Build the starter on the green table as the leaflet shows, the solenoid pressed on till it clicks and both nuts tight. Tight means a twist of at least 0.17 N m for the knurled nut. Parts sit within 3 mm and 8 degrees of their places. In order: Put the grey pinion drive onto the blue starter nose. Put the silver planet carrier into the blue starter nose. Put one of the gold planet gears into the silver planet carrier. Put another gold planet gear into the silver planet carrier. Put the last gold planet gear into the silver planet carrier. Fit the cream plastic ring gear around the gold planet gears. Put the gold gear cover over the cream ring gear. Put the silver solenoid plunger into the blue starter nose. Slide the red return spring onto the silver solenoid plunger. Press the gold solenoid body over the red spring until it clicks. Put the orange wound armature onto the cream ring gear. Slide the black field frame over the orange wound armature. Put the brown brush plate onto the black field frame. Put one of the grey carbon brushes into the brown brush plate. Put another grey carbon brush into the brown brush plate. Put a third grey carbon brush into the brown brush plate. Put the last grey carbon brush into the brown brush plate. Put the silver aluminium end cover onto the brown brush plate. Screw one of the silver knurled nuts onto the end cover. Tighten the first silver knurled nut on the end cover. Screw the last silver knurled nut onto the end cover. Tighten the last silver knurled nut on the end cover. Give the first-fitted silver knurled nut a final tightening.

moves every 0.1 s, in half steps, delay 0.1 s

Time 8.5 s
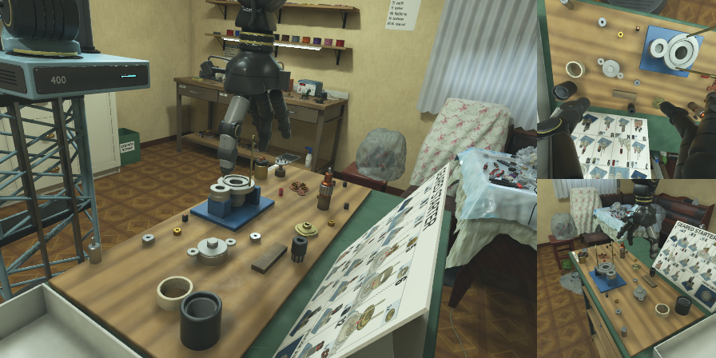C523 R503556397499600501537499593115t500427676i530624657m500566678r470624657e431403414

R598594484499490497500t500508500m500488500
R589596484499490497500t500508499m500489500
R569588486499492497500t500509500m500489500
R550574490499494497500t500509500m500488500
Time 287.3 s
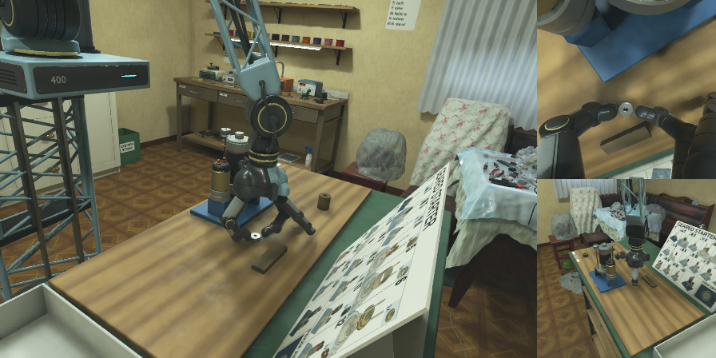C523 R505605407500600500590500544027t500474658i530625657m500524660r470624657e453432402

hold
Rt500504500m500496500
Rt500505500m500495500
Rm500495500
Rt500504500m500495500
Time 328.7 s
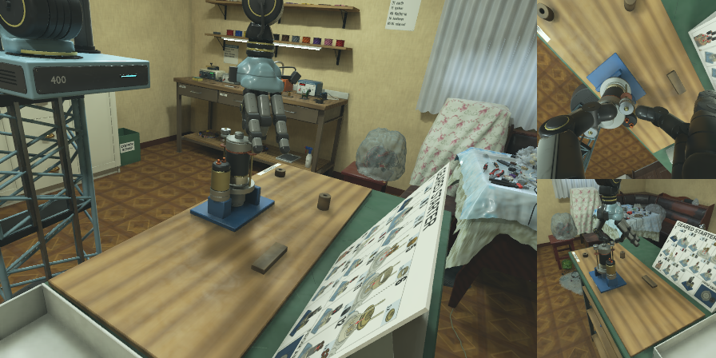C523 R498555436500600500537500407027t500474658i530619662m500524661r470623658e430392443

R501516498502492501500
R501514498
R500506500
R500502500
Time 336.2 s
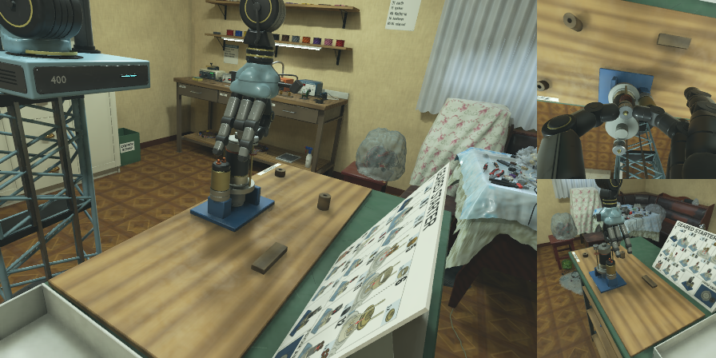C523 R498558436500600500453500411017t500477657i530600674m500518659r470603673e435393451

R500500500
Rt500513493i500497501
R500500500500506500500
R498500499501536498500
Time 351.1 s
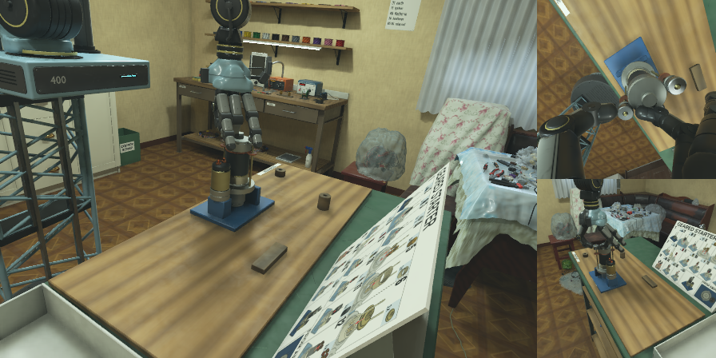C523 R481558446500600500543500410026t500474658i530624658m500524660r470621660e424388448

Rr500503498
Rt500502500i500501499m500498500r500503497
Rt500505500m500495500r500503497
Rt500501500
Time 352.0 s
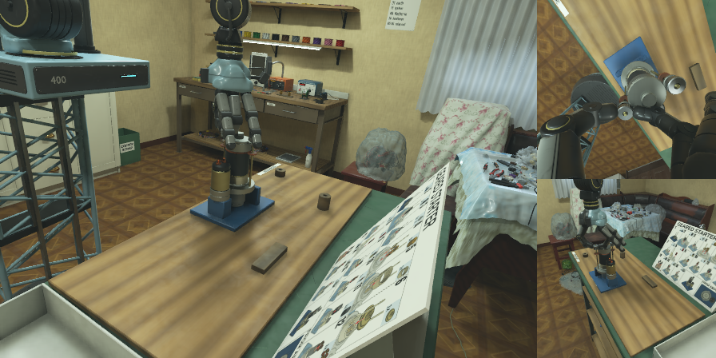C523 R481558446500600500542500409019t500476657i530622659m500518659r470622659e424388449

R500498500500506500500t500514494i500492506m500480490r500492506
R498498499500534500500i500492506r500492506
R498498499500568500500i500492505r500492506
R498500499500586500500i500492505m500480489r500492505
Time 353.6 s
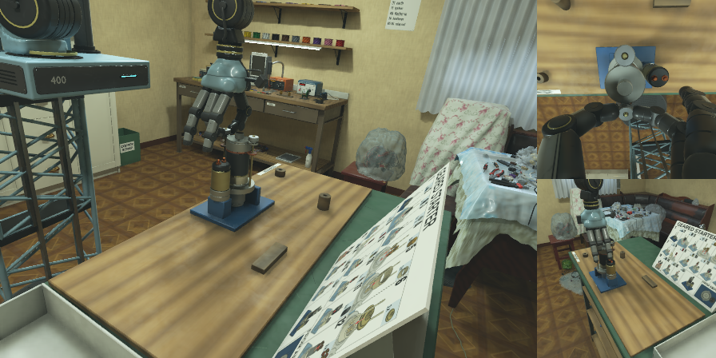C523 R481558446500600500440500420018t500477658i530595677m500518659r470596676e426388459

R496500502500570500500
R496500502500546500500
hold
hold
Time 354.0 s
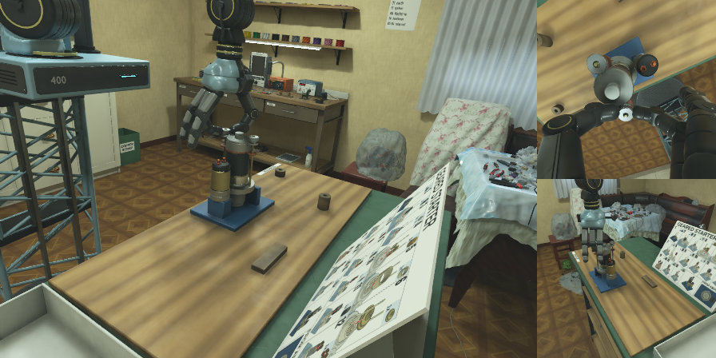C523 R481558445500600500414500450017t500478658i530595677m500518659r470596676e427388464

R496500507
R496500507500502500500
R496500507500518500500
R496500507500536500500
R495500509500546500500
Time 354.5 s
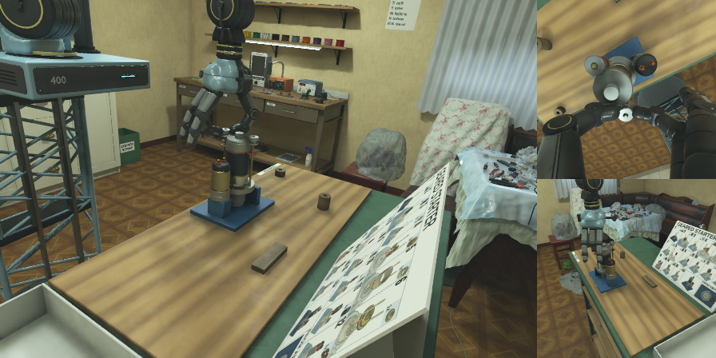C523 R481558445500600500410500457017t500478658i530595677m500518659r470596676e427388465

R497500510500546500500
R498500508500530500500
hold
hold
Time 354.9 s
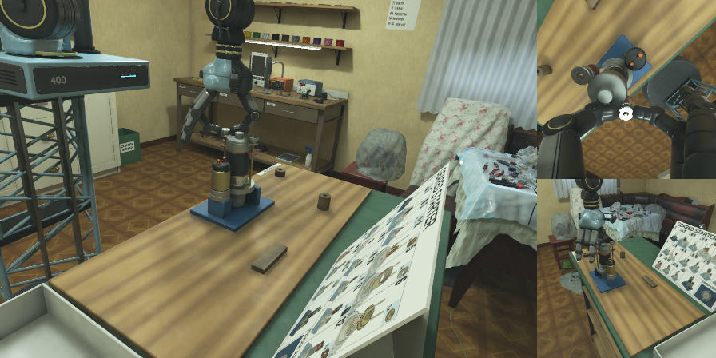C523 R481558446500600500402500481017t500478658i530595677m500518659r470596676e427388468

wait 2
Rt500506497m500489495
R498498503t500500501m500499500
Rt500499500m500499500
R498502503m500500499
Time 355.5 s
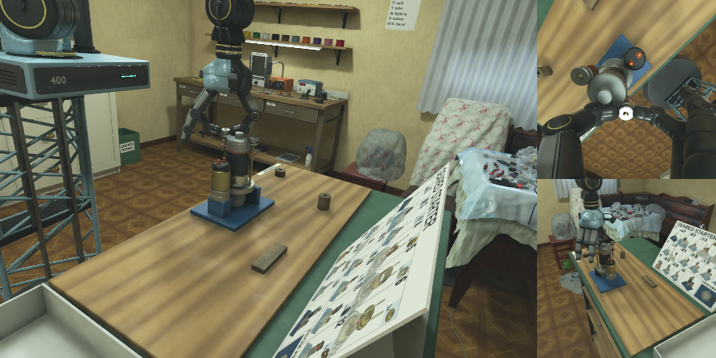C523 R481558446500600500402500482019t500477658i530595677m500519660r470596676e427388468

Rt500499499m500500499
R499502502500494500500m500501499
R499500502500460500500t500497500m500502500
R500500500500422500500t500497500m500502500
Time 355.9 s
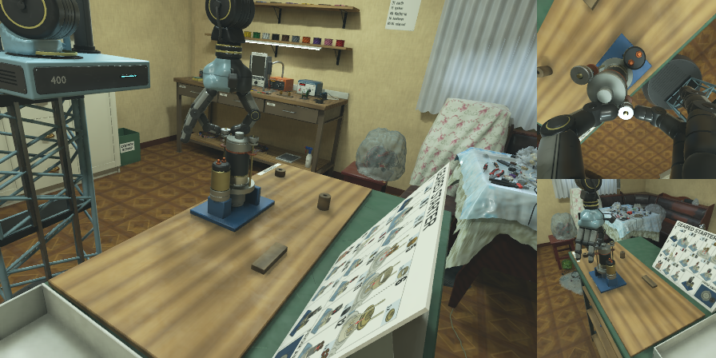C523 R481558446500600500402500481022t500475658i530595677m500521659r470596676e427388468

R501500498500400500500
R501500498498404499500
R501500498498438499500t500501500i500507497r500507497
R500500500500476500500i500517491m500501500r500516491
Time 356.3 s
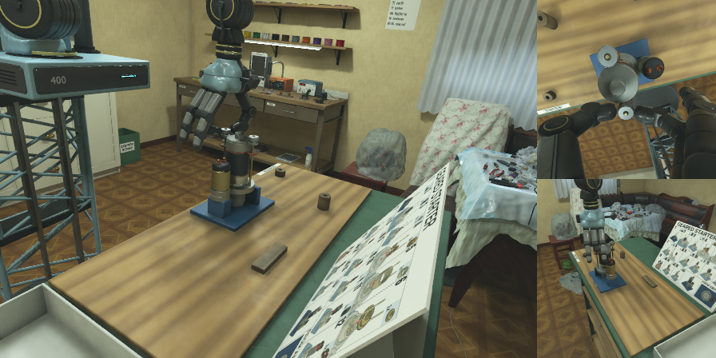C523 R481558446500600500431500428026t500473658i530595677m500522660r470596676e426388462

Ri500517490r500519489
Ri500514491r500516489
Rt500502500i500516487m500499500r500516488
Rt500505500m500496500
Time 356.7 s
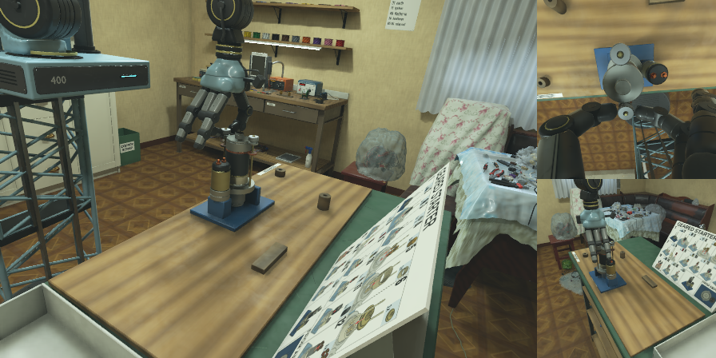C523 R481558446500600500439500421026t500474658i530612667m500523660r470614666e426388461

hold
Rt500499500m500496500
Rt500501499m500497499
Rt500506497i500496504m500489495r500497503
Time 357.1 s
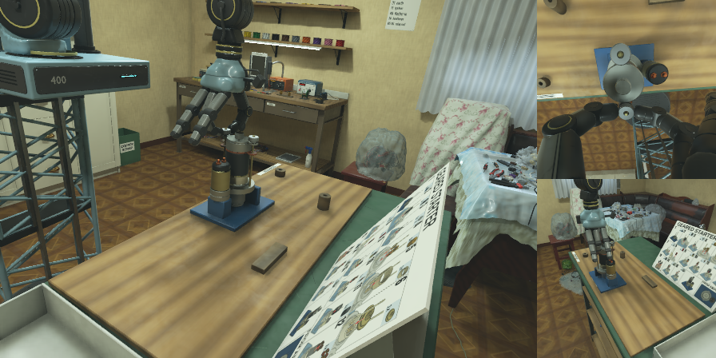C523 R481558446500600500439500421021t500476658i530624657m500520660r470625657e426388461

Rt500512494i500493506m500482490r500493506
Rt500513493i500493506m500481489r500491508
R500498500500504500500t500514493i500492506m500480489r500492506
R500498500500526500500i500492506r500492506e500500504
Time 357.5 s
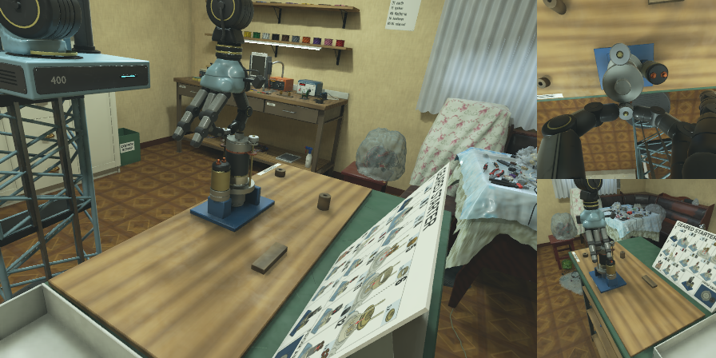C523 R481558446500600500439500421018t500478657i530618662m500518659r470618663e426388461

R500498500500552500500i500492506r500492506
R499498502500566500500i500492505r500492505
R499498502500570500500i500492505r500493505
R499498502500570500500i500492505
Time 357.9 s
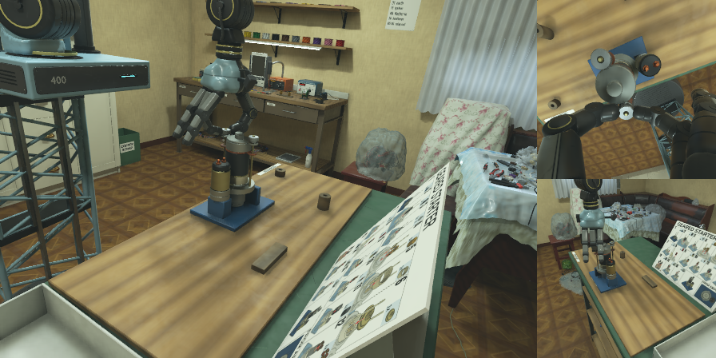C523 R481558446500600500415500448018t500478657i530608669m500519659r470608670e427388464

R499498502500564500500i500492505r500496502
R499500497500542500500i500493504r500501499
hold
Rr500498501
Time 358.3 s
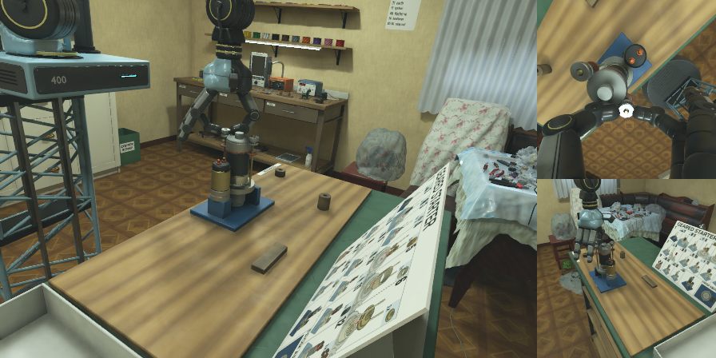C523 R480558447500600500402500482017t500478657i530599675m500518659r470605672e427388469

hold
hold
Rt500507497m500489495r500500499
Rt500499500m500499500r500503498
Rm500500501
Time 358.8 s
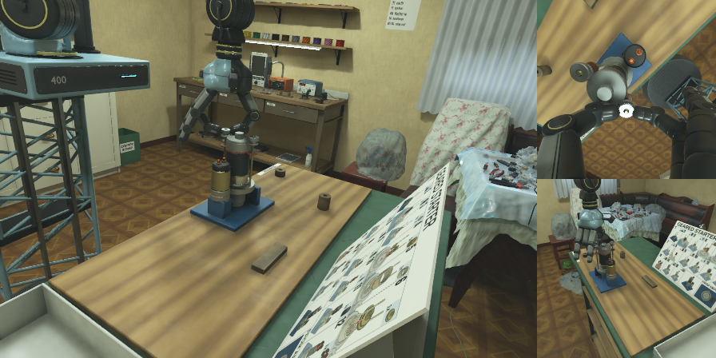C523 R480558447500600500402500482017t500478658i530598675m500518659r470602673e427388469

Rm500501500
Rt500500499
Rt500499499
R498500499t500495500i500502499m500504499r500502499
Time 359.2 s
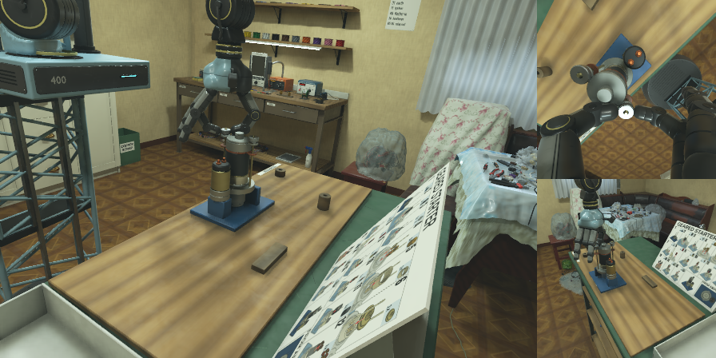C523 R481558446500600500402500483022t500476658i530598675m500521660r470606671e427388469

Rt500491500i500514492m500509499r500510493
Rt500489501i500516490m500511500r500514490
Rt500494501i500515490m500507501r500514490
Rt500498500i500511491r500510492
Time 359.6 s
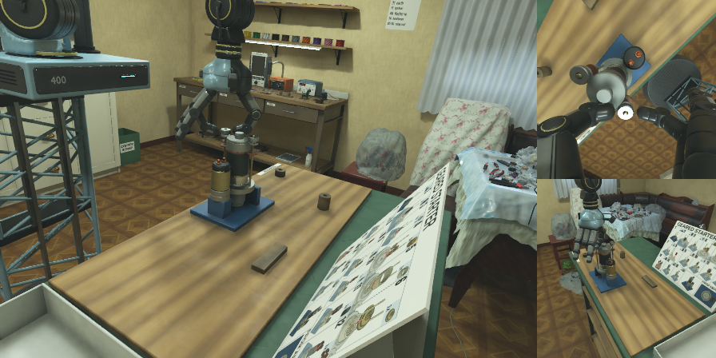C523 R480558446500600500402500482036t500469658i530609669m500528659r470614666e427388469

Ri500511491
Rt500501500r500503497
Rr500504496
Ri500503498
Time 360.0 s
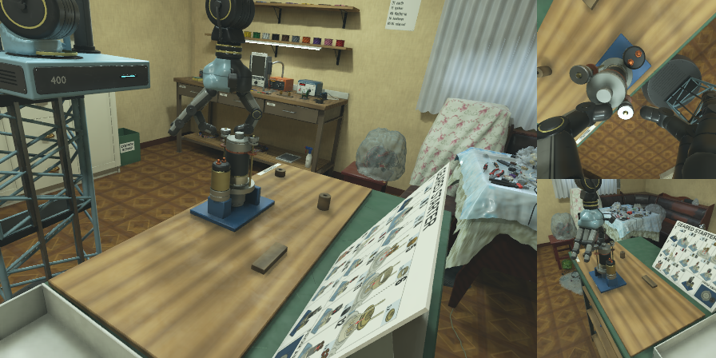C523 R480558446500600500402500482041t500467657i530622659m500531660r470621660e427388469

hold
R500490500r500503497
R500470500
R500448496
R502432485r500503497
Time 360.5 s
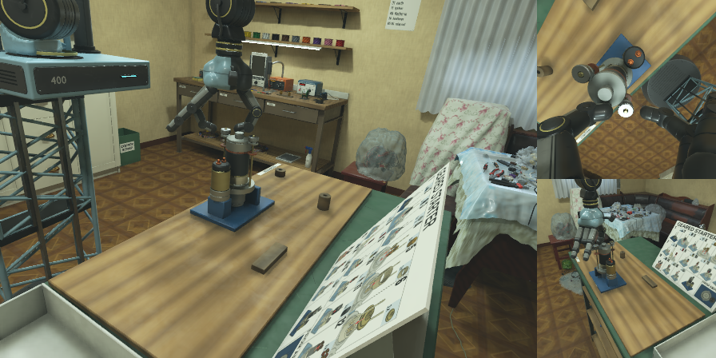C523 R480554446500600500402500482040t500467658i530625657m500531660r470621661e422386469

R504432474
R507446465
R506466466r500503497
R505480473
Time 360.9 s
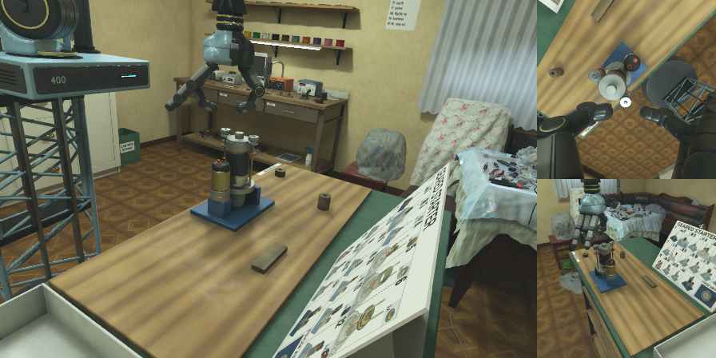C523 R481543442500600500402500482040t500467658i530625657m500531660r470620661e415382468

R502486485r500503497
R501492491r500503497
R500496496r500503497
Rr500503497
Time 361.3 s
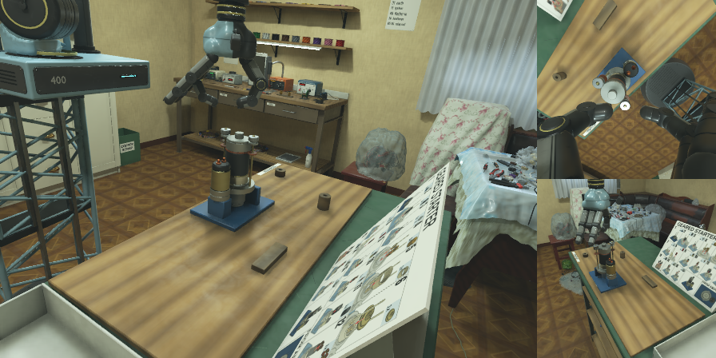C523 R482539438500600500402500482040t500467658i530625657m500531660r470618663e413382467

hold
R500500500r500505496
Rr500506495
hold
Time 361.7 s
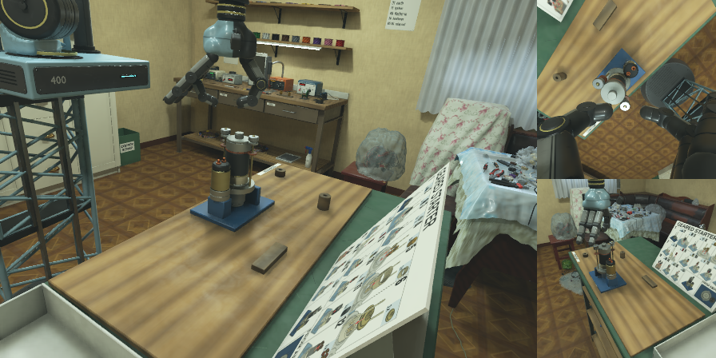C523 R482539438500600500402500482040t500467658i530625657m500531660r470617664e413382467

Rr500505496
Rr500505496
Rr500505496
Rr500503497
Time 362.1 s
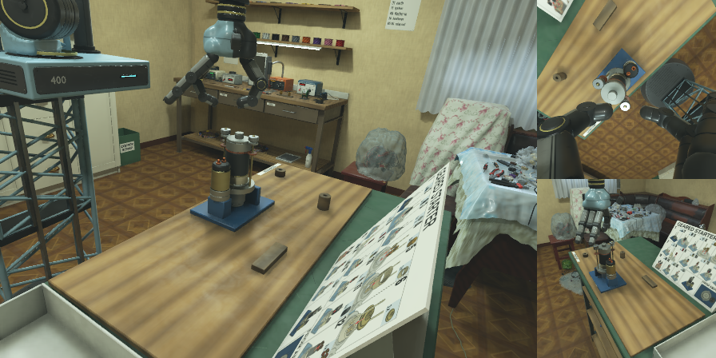C523 R482539438500600500402500482040t500467658i530625657m500531660r470622659e413382467

hold
hold
hold
hold
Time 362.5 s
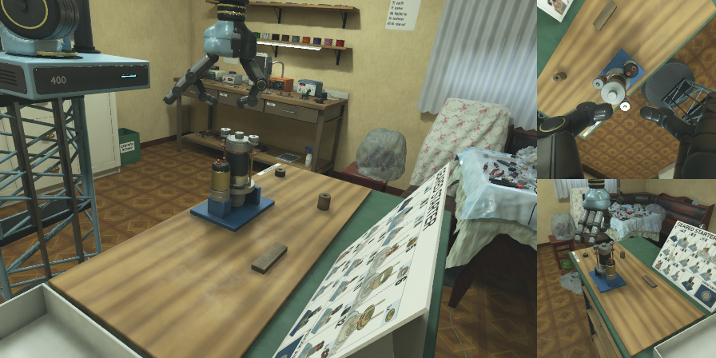C523 R482539438500600500402500482040t500467658i530625657m500531660r470624657e413382467

hold
hold
hold
hold
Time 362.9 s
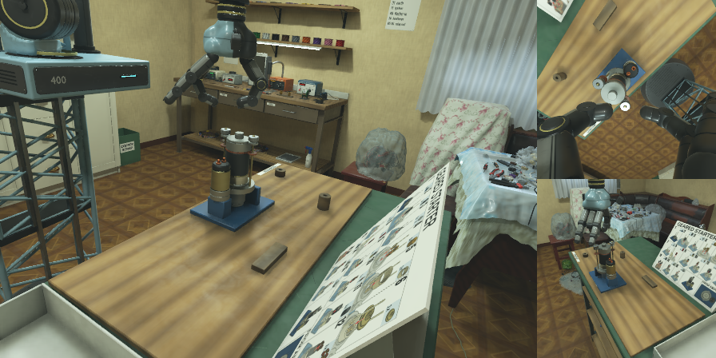C523 R482539438500600500402500482040t500467658i530625657m500531660r470624657e413382467

hold
hold
hold
hold
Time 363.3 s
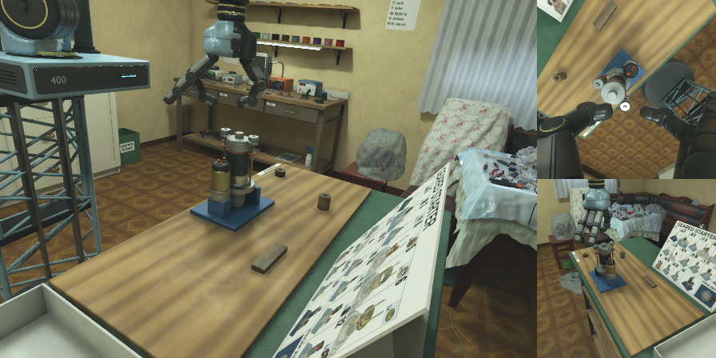C523 R482539438500600500402500482040t500467658i530625657m500531660r470624657e413382467

done
